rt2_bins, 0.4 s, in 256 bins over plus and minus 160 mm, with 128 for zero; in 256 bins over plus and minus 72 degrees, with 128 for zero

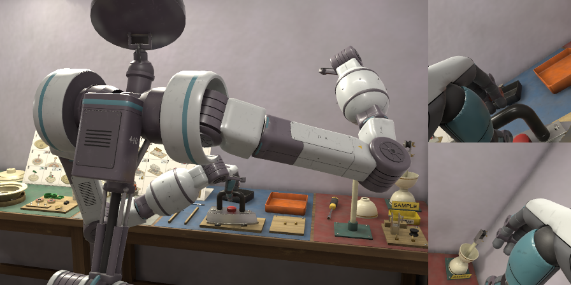R 763 -561 484, 33 -17 -93, 83 -41 37, 46, tips 22 25 153, 34 91 155, 9 91 154. L 627 -86 134, 45 7 -89, -88 -10 -46, 37, tips 22 -30 152, 33 -87 154, 9 -88 154. Base. Camera -988 -625 677, 92 35 -20, 36 -93 0

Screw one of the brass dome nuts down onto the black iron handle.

0 128 128 128 128 128 128 156 128 128 128 128 128 128 128 128 128 124 127 137 128 128 128 169 128 127 129 128 128 128 128 128 129 128 128 128
